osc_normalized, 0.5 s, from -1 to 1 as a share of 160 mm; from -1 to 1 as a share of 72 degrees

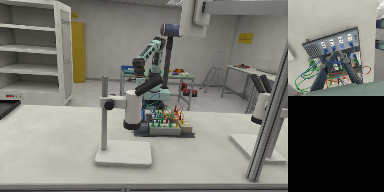R 514 -139 156, 5 17 -98, -100 2 -5, 25. Base. Camera 1754 -259 606, -95 10 -31, 8 99 8

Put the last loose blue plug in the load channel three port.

[-0.045, 0.090, -0.115, 0.003, 0.002, 0.002, 0.66, 0.000, 0.000, 0.000]
